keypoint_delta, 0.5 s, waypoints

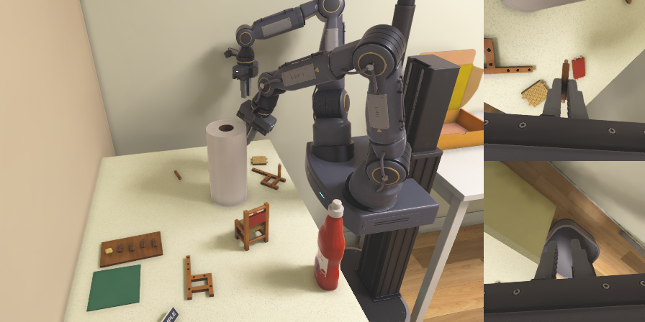R 6 549 1379, 0 100 0, 57 0 82, 18. L 2 569 1037, -35 91 20, -77 -41 49, 8. Base. Camera 686, -1 53 85, 100 2 0

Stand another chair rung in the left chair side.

R500500499 L573499386518465581513459605 B500500500
